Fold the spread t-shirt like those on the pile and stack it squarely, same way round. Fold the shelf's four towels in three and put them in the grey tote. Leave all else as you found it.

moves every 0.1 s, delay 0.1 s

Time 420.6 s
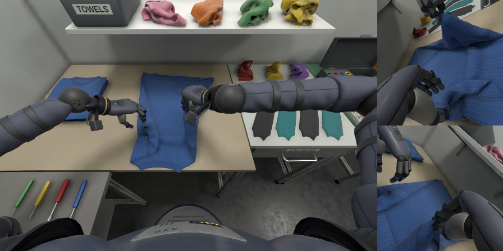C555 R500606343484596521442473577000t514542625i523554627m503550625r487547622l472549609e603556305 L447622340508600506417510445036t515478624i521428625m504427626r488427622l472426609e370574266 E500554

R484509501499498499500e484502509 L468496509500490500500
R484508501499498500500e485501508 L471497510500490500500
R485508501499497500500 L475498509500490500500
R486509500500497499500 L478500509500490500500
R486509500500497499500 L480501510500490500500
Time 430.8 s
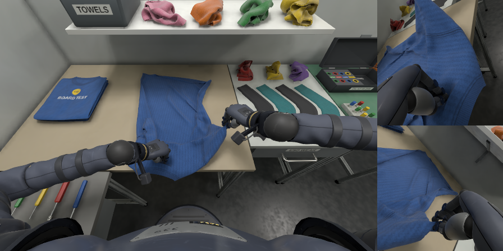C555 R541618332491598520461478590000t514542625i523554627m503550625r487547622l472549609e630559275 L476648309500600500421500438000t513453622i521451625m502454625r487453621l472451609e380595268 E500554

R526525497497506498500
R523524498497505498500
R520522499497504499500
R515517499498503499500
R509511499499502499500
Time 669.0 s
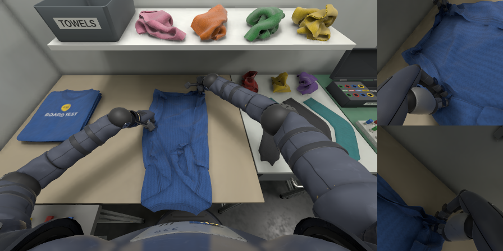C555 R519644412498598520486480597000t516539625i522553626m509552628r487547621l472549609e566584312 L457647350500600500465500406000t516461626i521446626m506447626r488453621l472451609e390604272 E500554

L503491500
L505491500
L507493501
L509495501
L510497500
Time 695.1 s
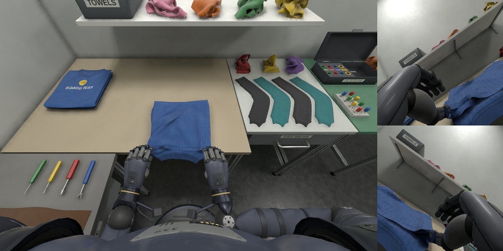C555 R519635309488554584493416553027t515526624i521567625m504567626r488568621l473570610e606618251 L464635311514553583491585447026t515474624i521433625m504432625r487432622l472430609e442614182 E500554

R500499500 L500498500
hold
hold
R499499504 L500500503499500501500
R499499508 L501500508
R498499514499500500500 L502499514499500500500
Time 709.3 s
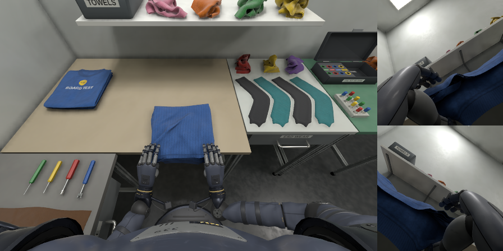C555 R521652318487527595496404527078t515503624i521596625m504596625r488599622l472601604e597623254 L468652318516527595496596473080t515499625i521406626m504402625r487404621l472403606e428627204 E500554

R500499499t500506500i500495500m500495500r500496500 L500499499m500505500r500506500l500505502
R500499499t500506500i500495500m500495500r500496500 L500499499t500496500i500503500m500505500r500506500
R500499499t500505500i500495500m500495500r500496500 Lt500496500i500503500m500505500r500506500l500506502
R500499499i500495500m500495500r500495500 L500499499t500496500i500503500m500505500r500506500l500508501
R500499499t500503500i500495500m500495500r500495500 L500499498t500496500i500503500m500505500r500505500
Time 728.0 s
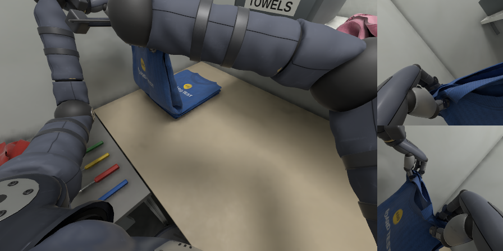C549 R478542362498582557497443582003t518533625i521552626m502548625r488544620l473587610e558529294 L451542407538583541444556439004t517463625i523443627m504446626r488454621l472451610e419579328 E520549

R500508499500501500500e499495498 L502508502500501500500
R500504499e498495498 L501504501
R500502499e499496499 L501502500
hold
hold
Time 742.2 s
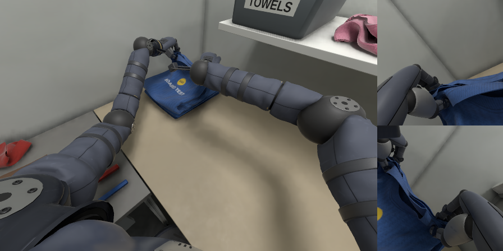C549 R522583399516582554522443580003t517533625i521552626m502549625r488544620l473587610e569554297 L488583439530582548457557430004t517463625i523443627m504446626r488454621l472451610e446591330 E520549

R505507504500501500500 L504506503
R507509505500502501500 L506510505500499500500
R507512506500502501500 L507512506500499500500
R508513507500502500500 L507513506500498500500
R508513507500502500500 L508513507
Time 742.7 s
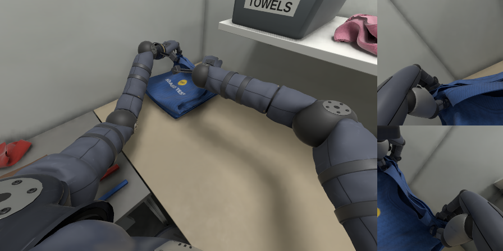C549 R525588401517583554525444579003t517533625i521552626m502549625r488544620l473587610e568556297 L491588441529582549458557429004t517463625i523443627m504446626r488454621l472451610e448591330 E520549

R508514507500502500500e494514501 L508513507500498500500
R508514507500502500500e496517499 L507513506
R508514506500502500500e495515500 L507514506500498500500
R508514506501502500500 L508514506500498500500
R508514506501502500500 L508513506500498500500
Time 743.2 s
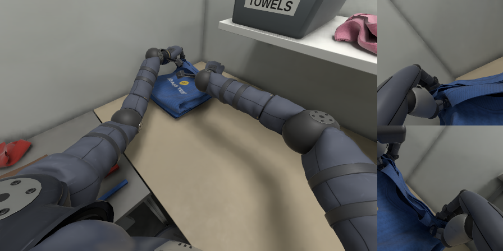C549 R529595405519583553528444578003t517533625i521552626m502549625r488545620l473587610e565563297 L495596445527582550461557428004t517463625i523443627m504446626r488454621l472451610e452590330 E520549

R508514506500502500500 L507515505500498500500
R507514506500502500500 L507514506500497500500
R507513506 L506513506500497500500
R506511506500501500500 L506510505500497500500
R505508504 L505508503
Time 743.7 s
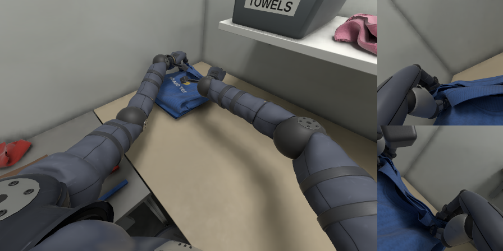C549 R534603409520583553530443577003t517533625i521552626m502549625r488545620l473587610e562567297 L498603448525583551464556426004t517463625i523443627m504446626r488453621l472451610e457588331 E520549

R503505502 L503506502501498500500
hold
L500501501500500500500
R500500501
hold
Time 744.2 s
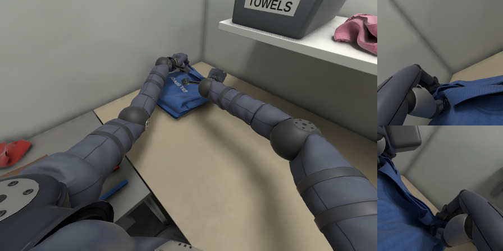C549 R535605410521582553530443577003t517533625i521552626m502549625r488545620l473587610e561569297 L500605449524582552465557426004t517463625i523443627m504446626r488453621l472451610e458588331 E520549

hold
hold
hold
hold
R501501501
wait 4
L501501500
hold
hold
L500500500
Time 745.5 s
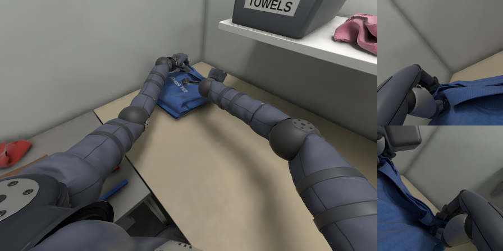C549 R535605410521583553530443577003t517533625i521552626m502549625r488545620l473587610e560569297 L500605449524582551465557426004t517463625i523443627m504446626r488453621l472451610e458588331 E520549

hold
hold
hold
hold
Rt502537483
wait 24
R500499500t502533486i498480491m503493496r500502501l500501500 L500500500t502467484i496521491m501509495r500501499l500498500
R499498499t500516494i500497498m502505499r499514503l500497500 L500499500t500486494i498504497m500497498r499489501l498491501
R499497499t498494499i500514500m500521501r497526504l501490500 L499497500t498510500i497489499m500485500r499481501l499478501
R500497499t498486500i500521500m500522500r499522501l501489500 L499496499t497518500i495485499m499482499r500479500l500477500
R500497500t497482501i499521499m501519499l500496499 Lt498521500i498482498m500485499r501483499
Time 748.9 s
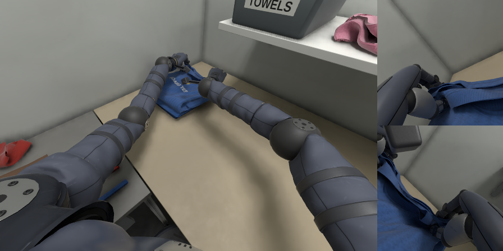C549 R534605410521583553530444577005t517534624i521554627m504553626r488552622l472585610e560569297 L499605449524582551465557425006t517463624i526443627m504441626r487447622l471446610e458588331 E520549

R500497500i499514499m501510499 L500498500i498488499r501489499
R500497500t500496500i500504499m501504499r501506499l500500499 L501497501t500504500i498495500m500498500r500494499l501495499
R501497501 L502497501500499500500r500497500
R503498503m500499500 L503497502500498500500i500502500
R505499504500499500500i500499500 L504498503500497500500t500499500
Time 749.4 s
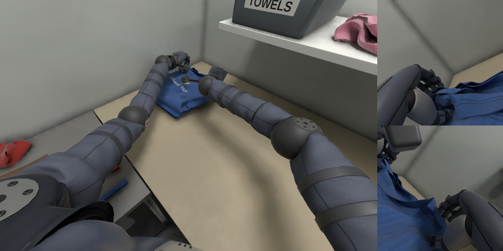C549 R535603410521583553530444577042t515519624i521575625m504575625r487573622l473577609e561568297 L499603449524582551466557425042t515482624i521425626m504425625r488425621l472424609e458587331 E520549

R506499505 L506498504501497500500
R508499506501499500500 L507499504501498500500
R506499506502498499500 L507499505501498500500
R507500505 L505500506501497499500
R507500505502499499500 L506500505502497499500
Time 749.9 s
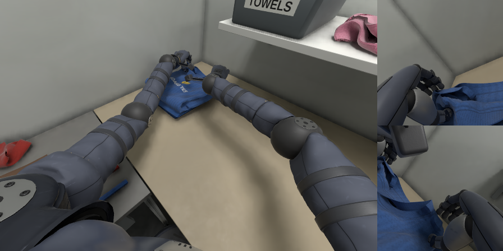C549 R537602412520582554529443577041t515519624i521574625m504574625r488575621l473577609e560568297 L502602451522582553469557424040t515481625i521426625m504425625r488425621l472423609e462584332 E520549

R506499505502499500500 L506499504503497499500
R505499504502499500500 L506499504
R504498503 L504499504501499500500
R502499502501500499500 L503498502501499500500
hold
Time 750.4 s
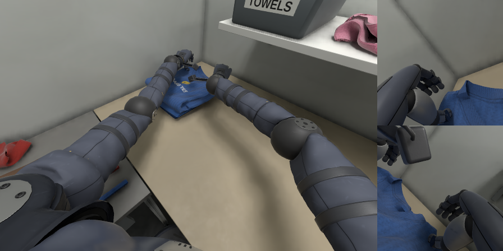C549 R541602415520580557526440576041t515519624i521574625m504574625r488575621l473577609e561568297 L505602454520580557473560425040t515481625i521426625m504425625r488425621l472423609e466579333 E520549

R500500500
hold
hold
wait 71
R499494498 L499494498
R498487496 L498488496
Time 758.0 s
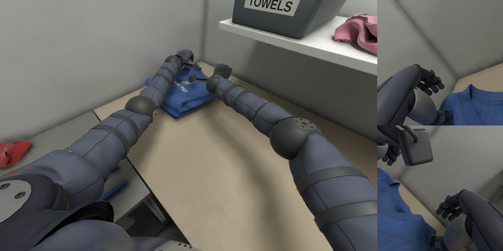C549 R541602416520580557526439575041t515519624i521574625m504574625r488575621l473577609e560568297 L505602454520579557474561425040t515481625i521426625m504425625r488425621l472423609e466579333 E520549

R496481492e513487501 L495482493
R494479488 L493478488
R494478479499500501500 L487477480499500500500
R494479470 L482479473
R496481463499500500500 L478482468499500500500
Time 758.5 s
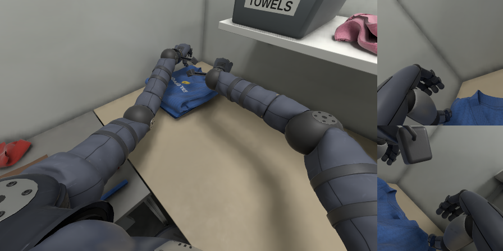C549 R539592410520580557527440575041t515519624i521574625m504574625r488575621l473577609e569563297 L502592449520580557474560425040t515481625i521426625m504425625r488425621l472423609e462588330 E520549

R498484460498500500500e533490492 L476484465498500501500
R500486460e528489493 L476486465
R502488462498501501500e525492492 L476487467498500500500
R505488463498502501500e524493491 L475489468498500500500
R508489464497502501500e521493492 L474490468497501501500
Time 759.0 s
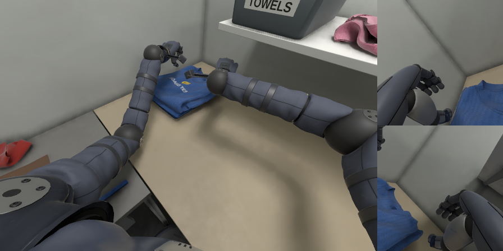C549 R538584389520581555528441576041t515519624i521574625m504574625r488575621l473577609e585558293 L489584431519581555474559423040t515481625i521426625m504425625r488425621l472423609e451602323 E520549

R510490464497502501500e521492491 L474490468497501501500
R511490464497503501500 L474490467497500501500
R513491464497503501500 L474491467497500501500
R514492464497503500500 L474492469
R515494464497503500500 L475494471497501501500e483506490
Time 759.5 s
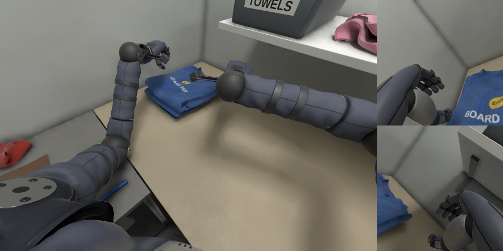C549 R542579371520583551531445577041t515519624i521574625m504574625r488575621l473577609e597554287 L476579415518583552473555421040t515481625i521426625m504425625r488425621l472423609e439608317 E520549

R516495465497503501500 L477495471
R518495465498504501500 L479495473497501500500
R519496466498505501500e518496486 L479499474497502501500
R515497467497505501500 L476501476497502501500
R490501510500499499500 L495503502500500499500 B500500500
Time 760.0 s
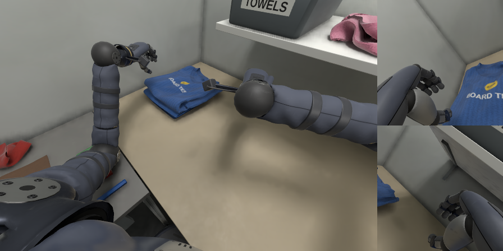C549 R551576350522586547538449577041t515519624i521574625m504574625r488575621l473577609e606553281 L463575400517585549471552420040t515481625i521426625m504425625r488425621l472423609e429611314 E520549

hold
hold
hold
hold
L496502505
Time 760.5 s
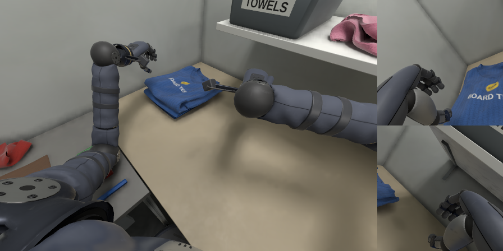C549 R550576352522585547537448577041t515519624i521574625m504574625r488575621l473577609e605554282 L463574400518585550471553420040t515481625i521426625m504425625r488425621l472423609e430611314 E520549

L496499507
L497495508500500499500
L501493505
L503494500
L502498499
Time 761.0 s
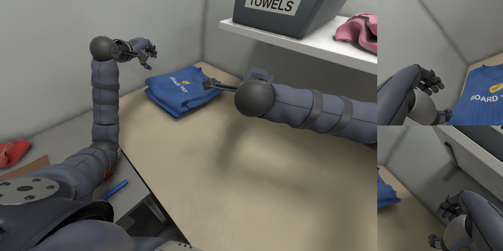C549 R551576352522586547537448577041t515519624i521574625m504574625r488575621l473577609e607553280 L464572401519585549472553420040t515481625i521426625m504425625r488425621l472423609e432609315 E520549

hold
hold
L500499500
R501501499 L501497499
Re500498500 L500495499e500495500
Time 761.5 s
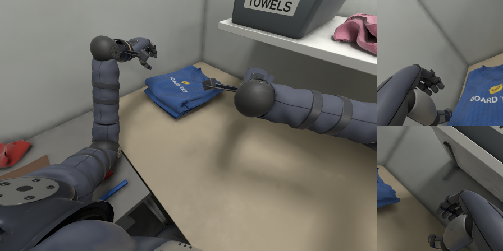C549 R551576352522586547537448577041t515519624i521574625m504574625r488575621l473577609e607553281 L464572401519585550472553420040t515481625i521426625m504425625r488425621l472423609e432609315 E520549

Re500496500 L500492500e500492499
Re500495500 L500489500e500489499
Re500495500 L500487500e500487499
R500501500e500493500 L500485500e500484499
Re500491500 L500482500e500482499
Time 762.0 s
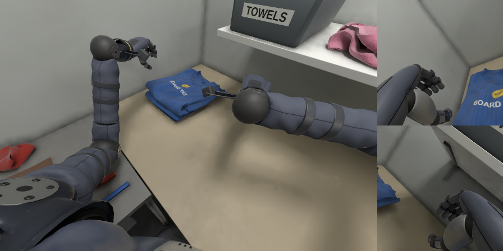C549 R551581352522586547537448577041t515519624i521574625m504574625r488575621l473577609e607556281 L464572401519585550472553420040t515481625i521426625m504425625r488425621l472423609e432609315 E520549

Re500491499 L500481500e500481500
Re500488499 L499480500e500480500
R499500501500500500500 L499501501
hold
hold
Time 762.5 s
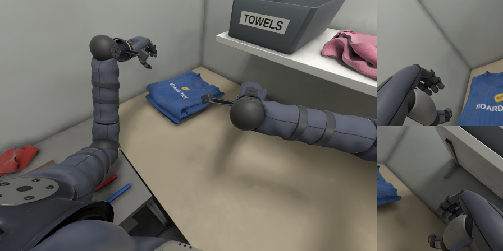C549 R550587351522586546537449578041t515519624i521574625m504574625r488575621l473577609e606559281 L464571401519585550472553420040t515481625i521426625m504425625r488425621l472423609e432608316 E520549

hold
hold
R499500501
Re499507500
Re500513499
hold
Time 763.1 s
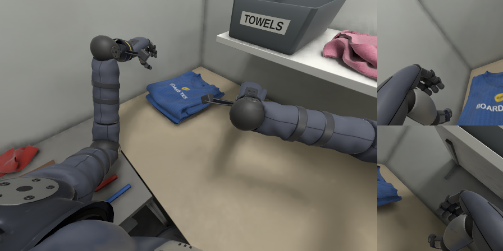C549 R550587351522586546537449578041t515519624i521574625m504574625r488575621l473577609e606561281 L464572401519585550472553420040t515481625i521426625m504425625r488425621l472423609e432609315 E520549

hold
R501500499 L501499499
hold
hold
B498500498
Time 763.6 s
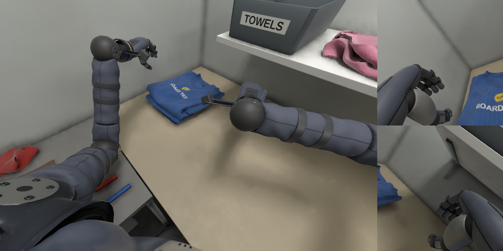C549 R551587351522586546537449578041t515519624i521574625m504574625r488575621l473577609e607563280 L465572401519585550472553420040t515481625i521426625m504425625r488425621l472423609e432609315 E520549

B492500489
B482500474
R501498497 L501498498 B471501458
B461502444
L502497497 B454503435
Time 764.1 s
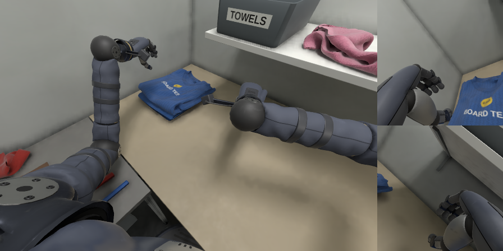C549 R551588351522586546537449578041t515519624i521574625m504574625r488575621l473577609e606563284 L465572401519585549472553420040t515481625i521426625m504425625r488425621l472423609e431609315 E520549

R500499498 L501498498 B450503431
L500499499 B449503430
B450503431
B453503435
B459502444
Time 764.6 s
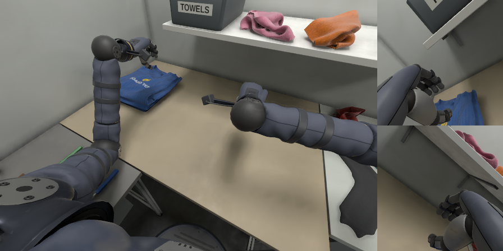C549 R551587351522586546537449578041t515519624i521574625m504574625r488575621l473577609e606563285 L465572401519585550472553420040t515481625i521426625m504425625r488425621l472423609e431609317 E520549

B468502456
L498502502 B478501469
R499501503 L498502503 B488501485
R499501503 L498502502
hold
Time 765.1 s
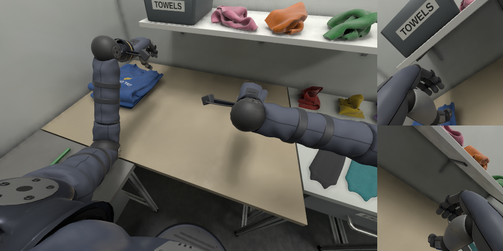C549 R551587351521586546537449578041t515519624i521574625m504574625r488575621l473577609e607563281 L465571401519585550472553420040t515481625i521426625m504425625r488425621l472423609e432609316 E520549

L499501501
hold
hold
hold
hold
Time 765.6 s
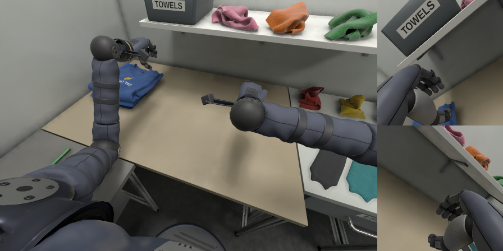C549 R551587351522586546537449578041t515519624i521574625m504574625r488575621l473577609e606563280 L465572401519585550472553420040t515481625i521426625m504425625r488425621l472423609e432609316 E520549

B500500500
R500497500 L500497500
R500493499e500494500 L500493499e500494500
R500489500e500489500 L500489499e500489499
R500486500e500485500 L500486500e500485499
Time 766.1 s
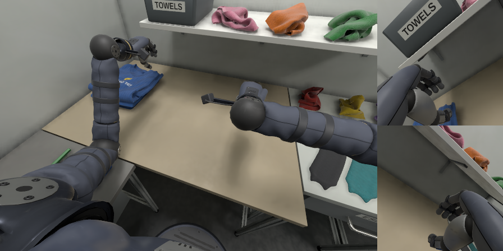C549 R551587351522586546537449578041t515519624i521574625m504574625r488575621l473577609e606564280 L464571401519585550472553420040t515481625i521426625m504425625r488425621l472423609e432609316 E520549

R500483499e500482500 L500482500e500482500
R500478499e500479500 L500478500e500479501
R500475500e500477500 L500475499e500477502
R500474500e500477500 L500475499e500477502
R500477500e500479500 L500478500e500478501
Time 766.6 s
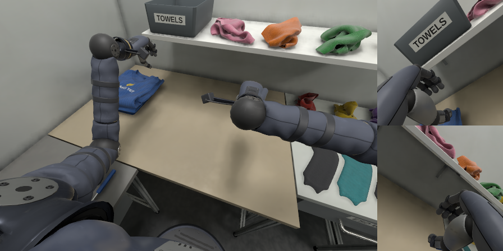C549 R551586351522586546537449578041t515519624i521574625m504574625r488575621l473577609e607564280 L464570401519585550472553420040t515481625i521426625m504425625r488425621l472423609e432609316 E520549

R500480500e500480500 L500480500e500480500
R500481500e500481500 L500480500e500480500
R500480500e500480500 L500479500e500480500
R500480500e500480500 L500480500e500480499
R500479500e500479500 L500480500e500480499
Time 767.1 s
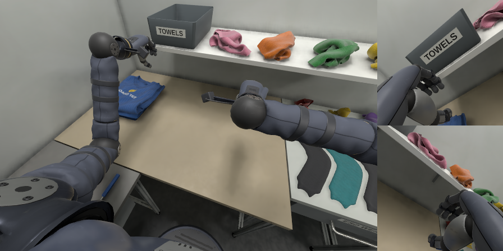C549 R551586351522586546537449578041t515519624i521574625m504574625r488575621l473577609e606562280 L464570401519585550472553420040t515481625i521426625m504425625r488425621l472423609e432607316 E520549

R500478499e500479500 L500479500e500479500
R500479499e500479500 L500479500e500479500
R500479500e500479500 L500478499e500479500
R500480500e500479500 L500479499e500480500
R500480500e500480500 L501480500e500480500
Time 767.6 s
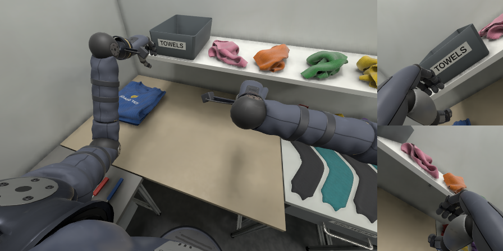C549 R551585351522586546537449578041t515519624i521574625m504574625r488575621l473577609e606563280 L464570401519585550472553420040t515481625i521426625m504425625r488425621l472423609e432609316 E520549

R500481500e500481500 L500481500e500480499
R500479500e500479500 L500479500e500479499
R500478500e500478500 L500478500e500478500
R500477499e500478500 L500478500e500478500
R500478499e500478500 L500478500e500478500
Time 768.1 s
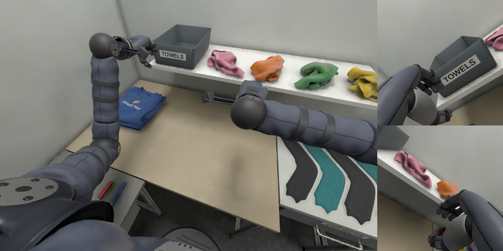C549 R551586351522586546537449578041t515519624i521574625m504574625r488575621l473577609e606564280 L464570401519585550472553420040t515481625i521426625m504425625r488425621l472423609e432609316 E520549

R500479500e500478500 L500478499e500479500
R501479500e500479500 L500479499e500480500
R500480500e500480500 L500480500e500480500
R500479500e500480500 L500479500e500479500
R500479500e500479500 L500479500e500479500
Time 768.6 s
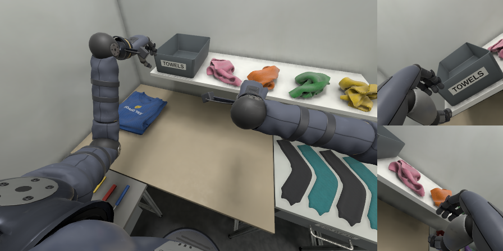C549 R551586351522586546537449578041t515519624i521574625m504574625r488575621l473577609e607563280 L464570401519585550472553420040t515481625i521426625m504425625r488425621l472423609e432609316 E520549

R500479500e500479500 L500479500e500479500
R500480499e500479500 L500480500e500480500
R500480499e500480500 L500480500e500480500
R500481500e500481500 L500481500e500481499
R500483500e500482500 L500483499e500482497
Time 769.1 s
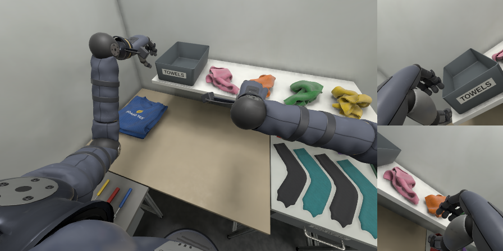C549 R551586351522586546537449578041t515519624i521574625m504574625r488575621l473577609e607563280 L464570401519585550472553420040t515481625i521426625m504425625r488425621l472423609e432609316 E520549

R500488500e500484500 L500488499e500486496
R500492500e500490500 L500492500e500491498
R500496500 L500496500
hold
hold
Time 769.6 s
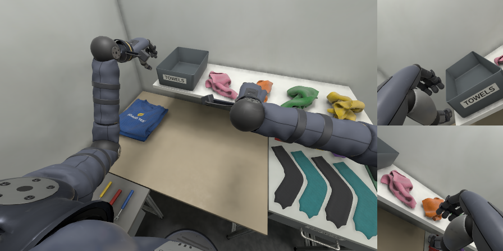C549 R551588351522586546537449578041t515519624i521574625m504574625r488575621l473577609e607563280 L464572401519585550472553420040t515481625i521426625m504425625r488425621l472423609e432609315 E520549

hold
hold
hold
E488496
E464489
E437482
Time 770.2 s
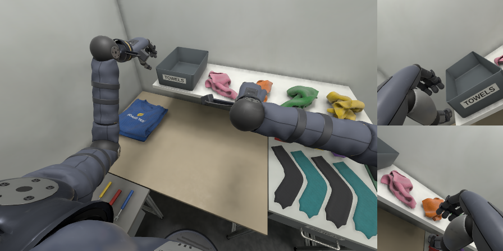C549 R549587352521586546536449578041t515519624i521574625m504574625r488575621l473577609e606563281 L463572401518585550472553420040t515481625i521426625m504425625r488425621l472423609e431609315 E519549

E424478
E434481
hold
hold
hold
